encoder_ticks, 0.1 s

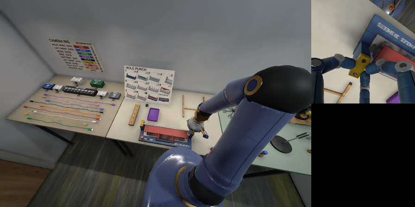R joints 20 21 17 139 -13 22 -82, 361 -15 98, 0 2 -100, -1 100 2, 15, tips 0 -23 132, 8 9 130, -8 9 130. Torso joints 572. Base. Camera 14 164 790, 61 11 -79, 18 -98 0
2271,2284,2243,3624,1900,2300,1117,15,0,-23,132,8,9,130,-8,9,130,572,0,0,2048

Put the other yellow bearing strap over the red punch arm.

2265,2292,2236,3625,1894,2291,1123,1,0,-15,128,6,3,126,-6,3,126,572,0,0,2048
